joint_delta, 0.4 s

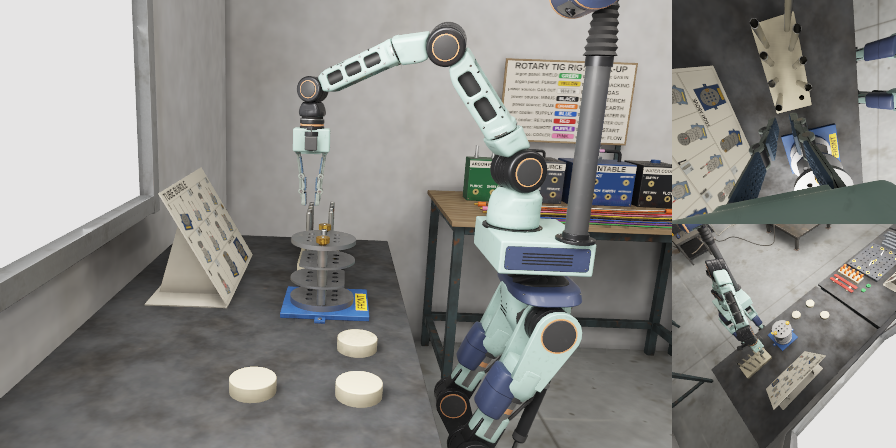R joints -13 31 -29 88 17 66 71, 554 -63 1068, -1 1 -100, -100 0 1, 22. Torso joints 396. Base. Camera 476 1469 1360, 1 -97 -23, -100 -1 4

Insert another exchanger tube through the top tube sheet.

R521515501490505494480500 B500500500
